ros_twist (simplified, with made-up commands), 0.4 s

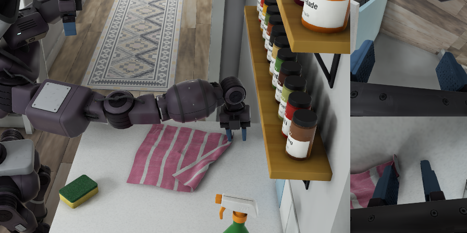R 952 -461 25, 15 -5 -99, 93 -34 16, 36. L 456 -52 269, 0 0 -100, 0 100 0, 94. Camera 501 -1605 990, 17 79 -59, 98 -20 1

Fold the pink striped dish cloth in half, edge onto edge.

right_twist: {linear: {x: 0.017, y: -0.014, z: 0.071}, angular: {x: -0.01, y: -0.04, z: -0.03}}
right_gripper: {position: 0.023}
left_twist: {linear: {x: 0.000, y: 0.000, z: 0.000}, angular: {x: 0.00, y: 0.00, z: 0.00}}
left_gripper: {position: 0.094}
